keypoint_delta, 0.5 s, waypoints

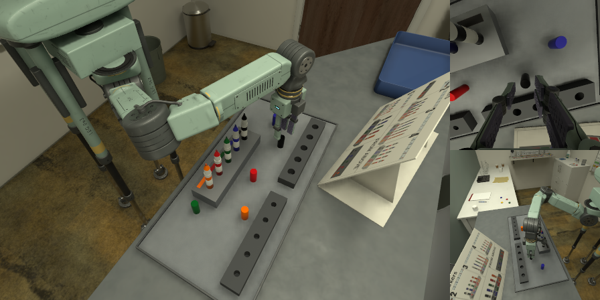R 141 624 565, 0 100 0, 75 0 67, 33. Base. Camera 707, -4 78 62, 100 5 0

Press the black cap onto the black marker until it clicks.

R500529500501500501501500501 B500500500
